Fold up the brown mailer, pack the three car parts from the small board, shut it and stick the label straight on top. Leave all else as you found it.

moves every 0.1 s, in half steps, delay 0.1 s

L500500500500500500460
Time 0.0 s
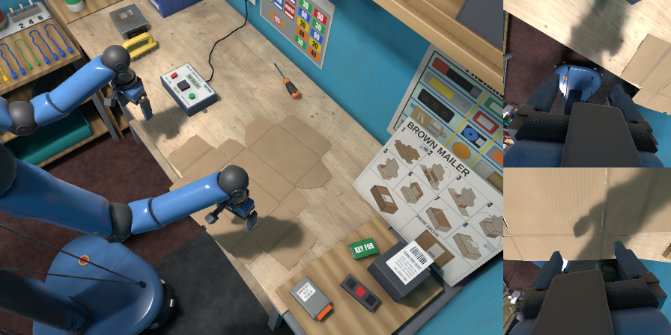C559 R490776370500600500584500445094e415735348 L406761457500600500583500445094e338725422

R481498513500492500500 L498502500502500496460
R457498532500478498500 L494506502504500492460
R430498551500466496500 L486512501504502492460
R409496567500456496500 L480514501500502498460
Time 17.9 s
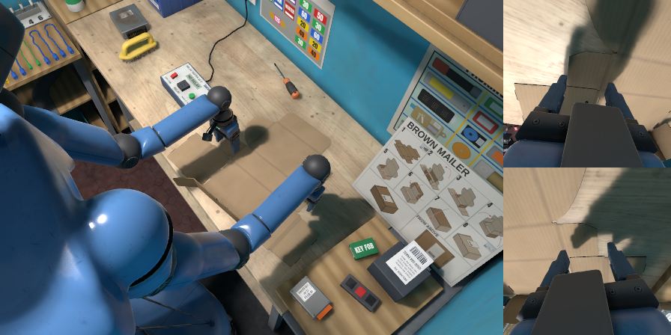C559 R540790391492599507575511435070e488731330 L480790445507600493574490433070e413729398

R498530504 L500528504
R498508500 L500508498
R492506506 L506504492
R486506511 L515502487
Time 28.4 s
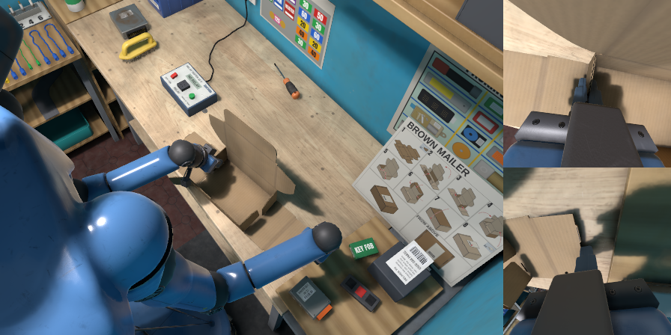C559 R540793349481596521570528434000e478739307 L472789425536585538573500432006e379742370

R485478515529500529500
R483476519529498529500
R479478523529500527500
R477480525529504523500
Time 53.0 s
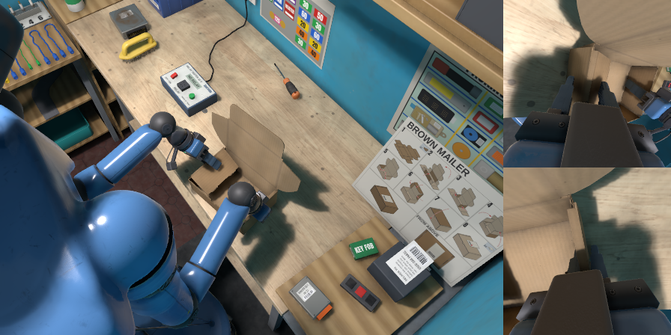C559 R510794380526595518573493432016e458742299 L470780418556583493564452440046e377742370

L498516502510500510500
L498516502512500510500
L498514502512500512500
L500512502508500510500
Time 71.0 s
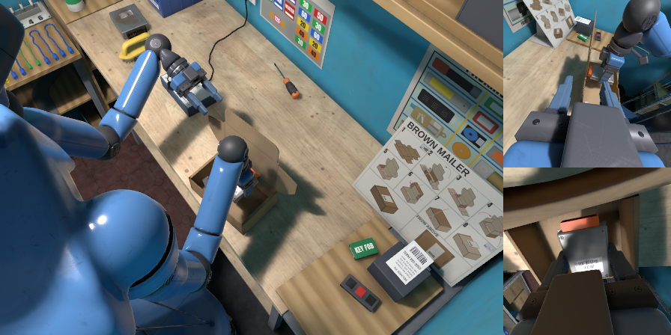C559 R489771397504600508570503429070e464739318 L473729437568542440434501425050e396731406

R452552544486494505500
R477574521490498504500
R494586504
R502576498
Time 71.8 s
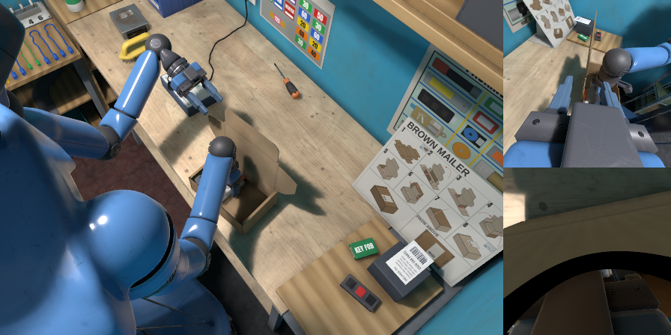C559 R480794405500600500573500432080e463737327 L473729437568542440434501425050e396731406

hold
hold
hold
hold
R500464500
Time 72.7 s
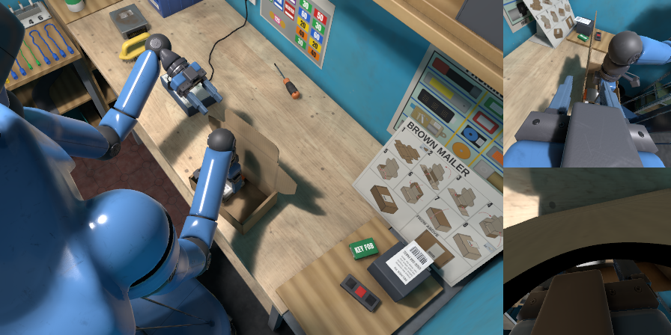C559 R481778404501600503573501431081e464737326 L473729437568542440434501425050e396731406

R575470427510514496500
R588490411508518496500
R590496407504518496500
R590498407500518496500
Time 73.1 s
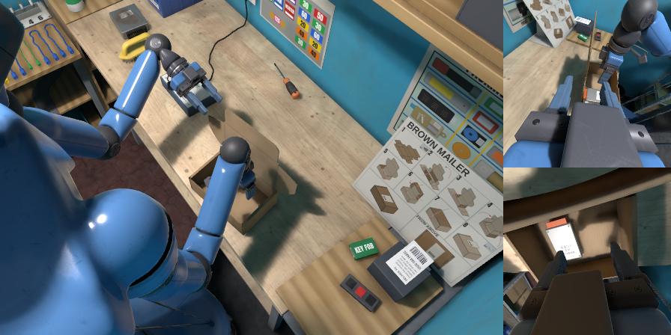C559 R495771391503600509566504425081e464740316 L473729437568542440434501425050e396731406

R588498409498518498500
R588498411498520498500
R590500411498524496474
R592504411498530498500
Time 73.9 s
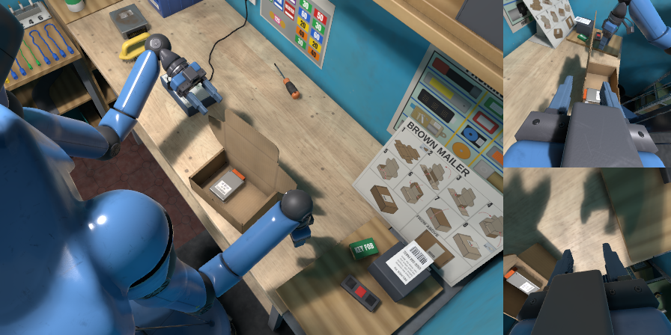C559 R537772351506600505524503403055e471740307 L473729437568542440434501425050e396731406

R591518427496564508500
R591516429496564508500
R591516429498564506500
R591516429498564502500
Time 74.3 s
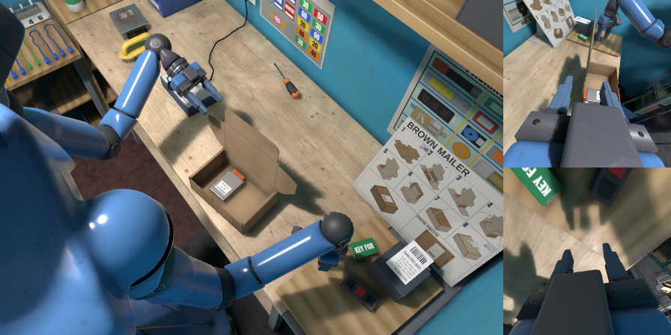C559 R555776337501600501482501402055e482738308 L473729437568542440434501425050e396731406

R589516431498562500500
R580514439500556500500
R566512451500546500500
R537506471498526498500
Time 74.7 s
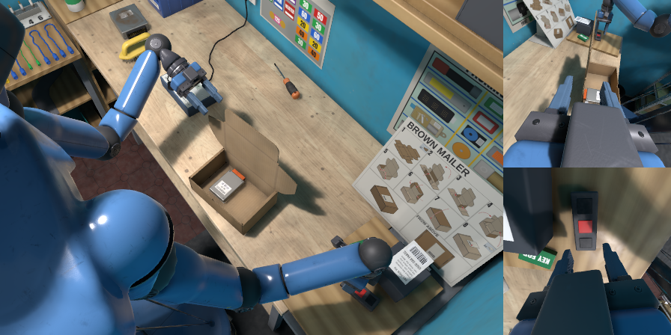C559 R575780321499600501437500422055e499731306 L473729437568542440434501425050e396731406

R512500488
R500498498
hold
hold
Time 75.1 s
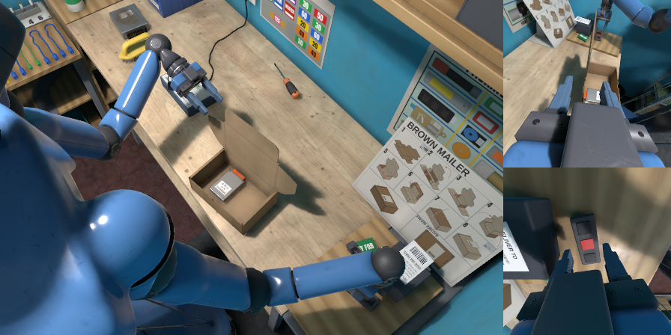C559 R578780319500600500432500427055e500731306 L473729437568542440434501425050e396731406

hold
R496522498
R492544496
R494548496
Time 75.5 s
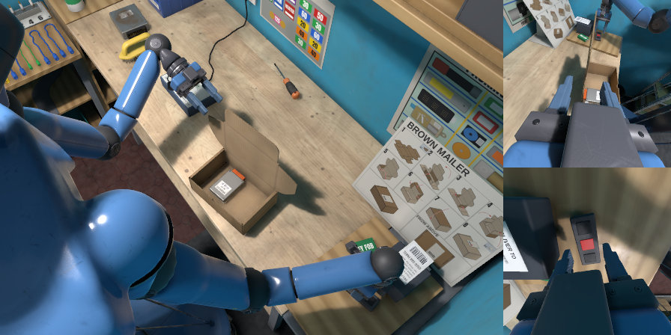C559 R578784319500600500432500427055e499732305 L473729437568542440434501425050e396731406

R498540498
R500524500
R500508500
hold
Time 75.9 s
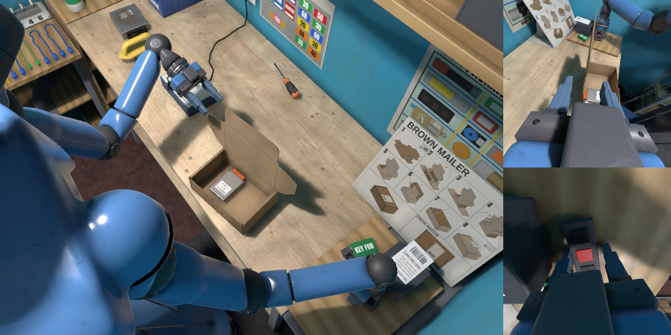C559 R577791318500600500432500427055e498732305 L473729437568542440434501425050e396731406

R498498500500500500472
hold
R500500500
hold
hold
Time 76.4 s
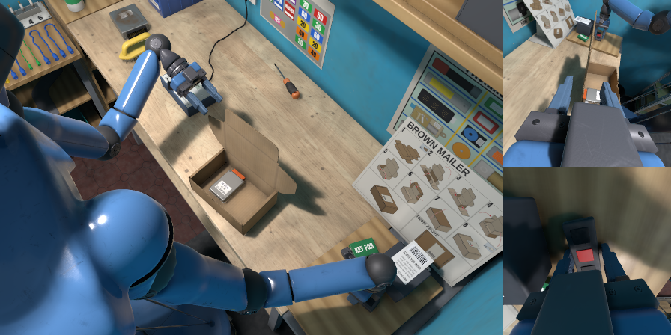C559 R577791318500600500432500427044e498732305 L473729437568542440434501425050e396731406

hold
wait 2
R500466498
R498430500500498500500
R486408511500490500500
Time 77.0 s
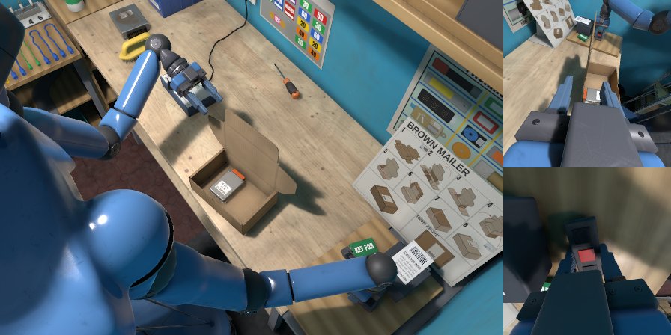C559 R577786318500600500432500427044e498732305 L473729437568542440434501425050e396731406

R467406527500478500500
R446436544500460494500
R430472557502446488500
R419494563502440490500
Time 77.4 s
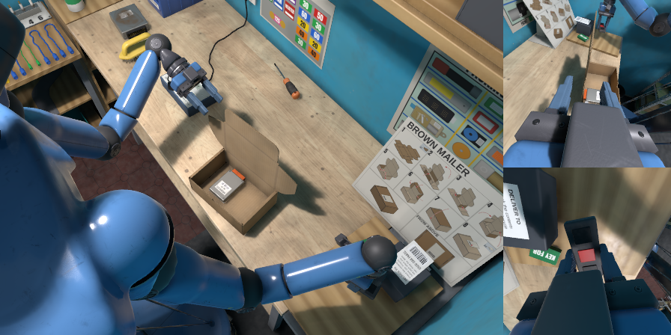C559 R571770324503600500446502416044e494734307 L473729437568542440434501425050e396731406

R417500565500438492500
R419502565498438494500
R419502563498438496500
R419502565498440496500
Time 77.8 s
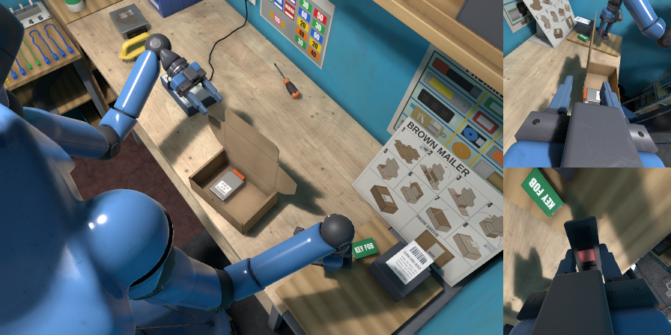C559 R553770338510599503490504401044e478739307 L473729437568542440434501425050e396731406

R417502567500440496500
R413502571498440500500
R409502575498444500500
R411502581500452500500
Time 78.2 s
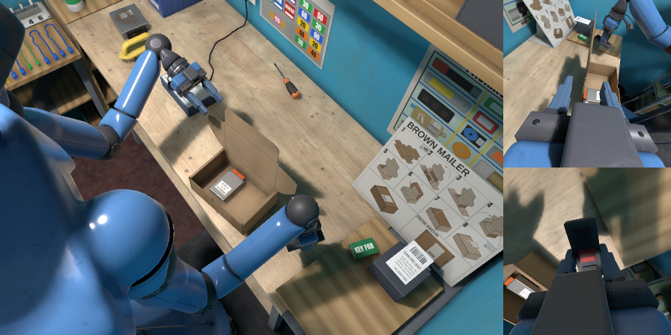C559 R532770355510599506540502408044e466741306 L473729437568542440434501425050e396731406

R411502585500460502500
R415500587500470504500
R416502589502476504500
R416502591502480504500
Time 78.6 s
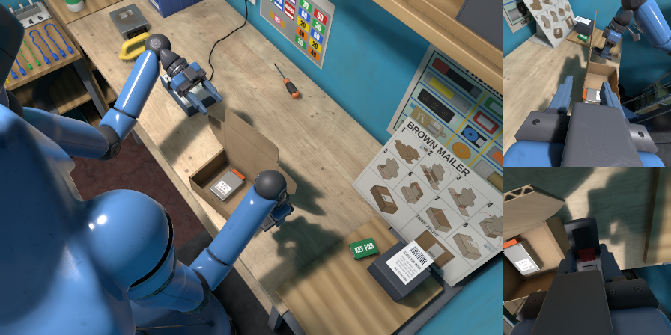C559 R513770373507599508564502423044e465741309 L473729437568542440434501425050e396731406

R421506587500482504500
R437530566492486508500
R458560538484492509500
R481580517488498508500
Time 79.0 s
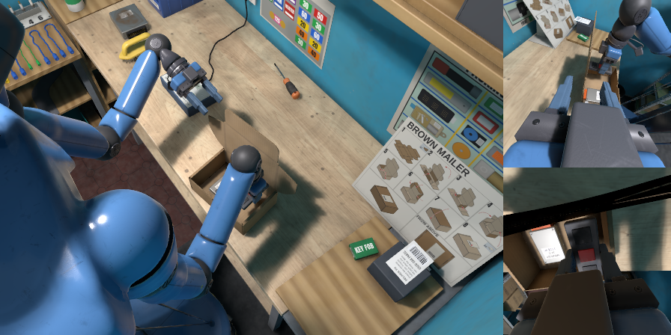C559 R499774388503600506572502431044e465740315 L473729437568542440434501425050e396731406

R496586504
R500574498500500500500
R500552498500500500511
R500526500
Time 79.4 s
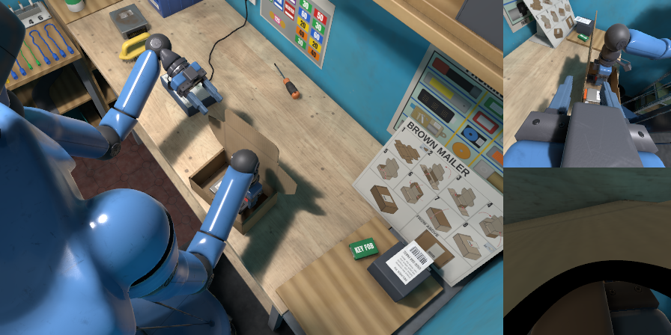C559 R496791390500600500573500432044e465739317 L473729437568542440434501425050e396731406

R500508500
hold
hold
hold
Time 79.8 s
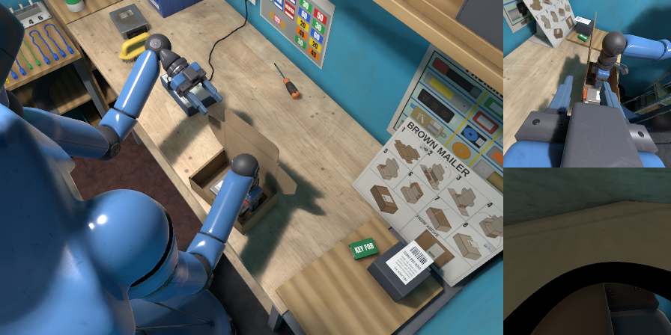C559 R496795390500600500573500432055e465739317 L473729437568542440434501425050e396731406

hold
hold
R500468500
R500434500502500498500
R502406500506500496500
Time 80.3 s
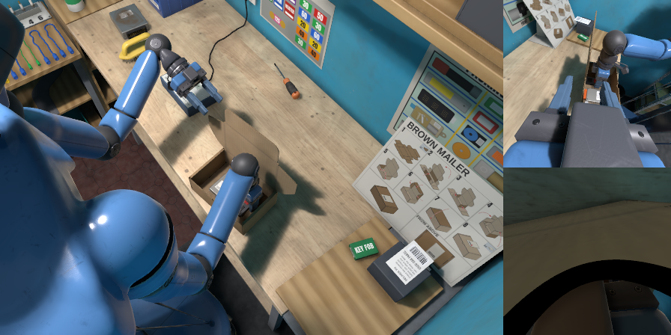C559 R496790390500600500573500432055e465739317 L473729437568542440434501425050e396731406

R510398490510500496500
R538426461510504494500
R565464430506508494500
R579486417504508496500
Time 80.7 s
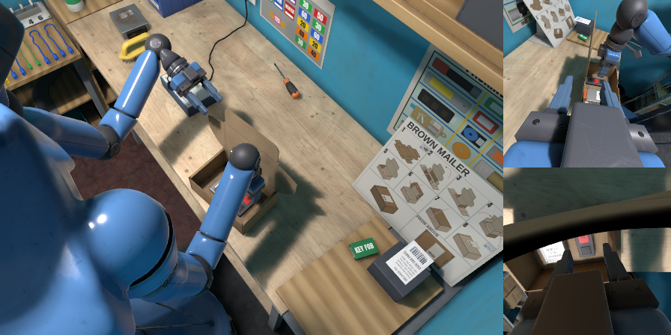C559 R502772385504600507572502430055e465740312 L473729437568542440434501425050e396731406

R583494415502510496500
R585500417498512496500
R591502421496512498507
R597506434496516500500
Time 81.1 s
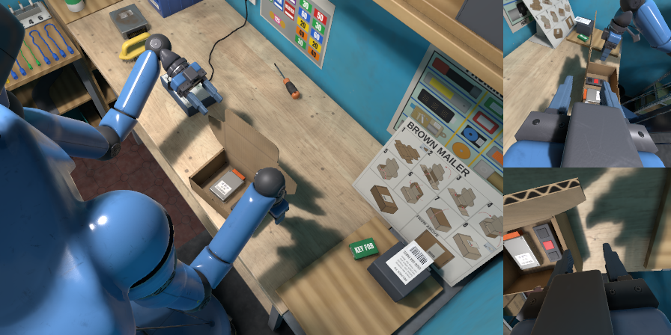C559 R520771367507599508566502425055e466741307 L473729437568542440434501425050e396731406

R604510446494520502500
R610516460492524508500
R613520472490526512500
R615520478492526508500
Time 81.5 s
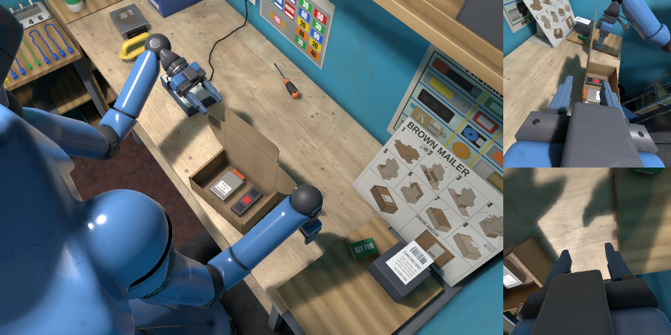C559 R543774356503600503554501416062e481737313 L473729437568542440434501425050e396731406

R617520483496528504500
R617520483498528500500
R613518482500526498500
R597516486500522498500
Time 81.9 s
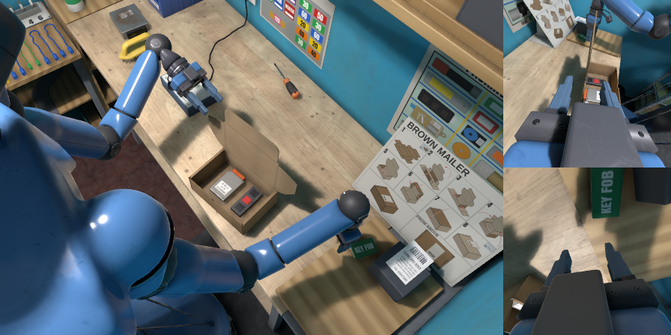C559 R569778352499600500536500407062e500729318 L473729437568542440434501425050e396731406

R574512489500518498500
R542506494500510498500
hold
hold
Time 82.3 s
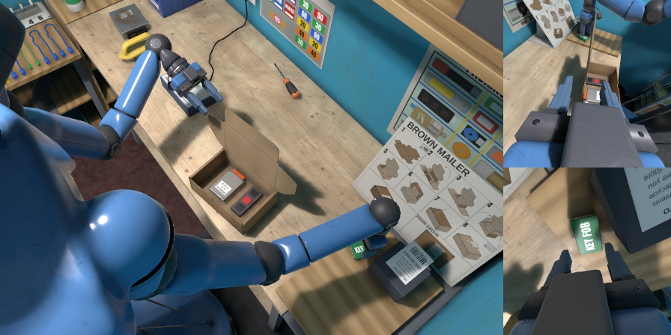C559 R582781350499600500526500403062e508723320 L473729437568542440434501425050e396731406

R500498500
hold
R500504498
R500520494492496498500
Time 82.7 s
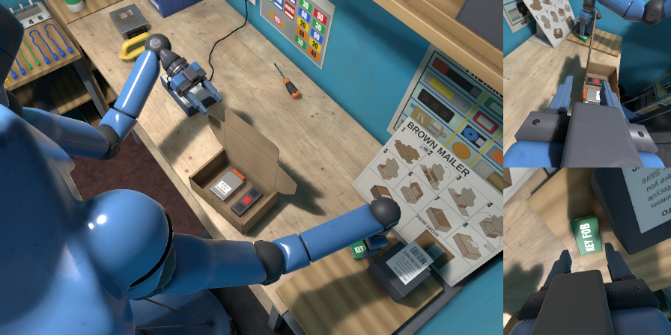C559 R582780350500600500526500403062e508723320 L473729437568542440434501425050e396731406

R498538490486494495500
R498544494490496498500
R498540498
R498522500
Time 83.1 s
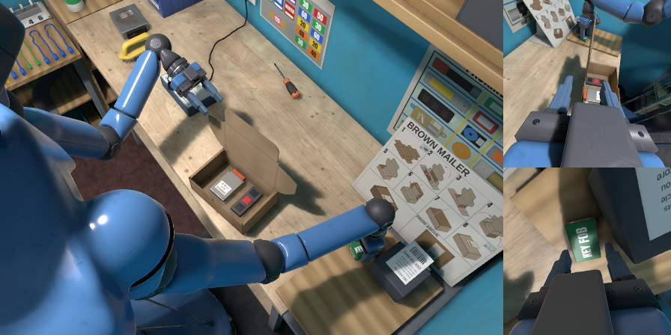C559 R582789349502600493528493404062e508723321 L473729437568542440434501425050e396731406

hold
hold
R500498500500500500472
hold
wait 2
